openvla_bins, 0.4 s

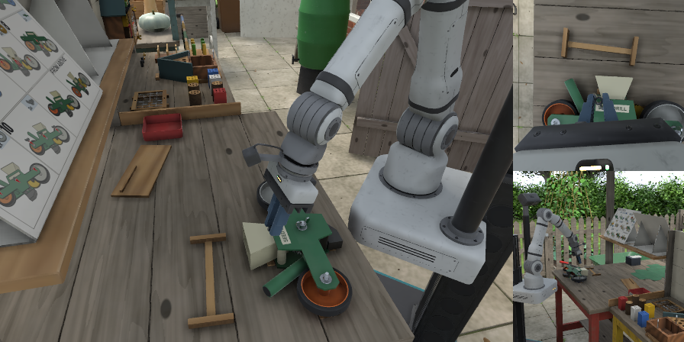R 33 103 648, -27 84 48, -35 -55 76, 15. Base. Camera 568, 0 -82 -57

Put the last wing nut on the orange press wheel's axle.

180 154 88 128 149 141 0 128 128 128
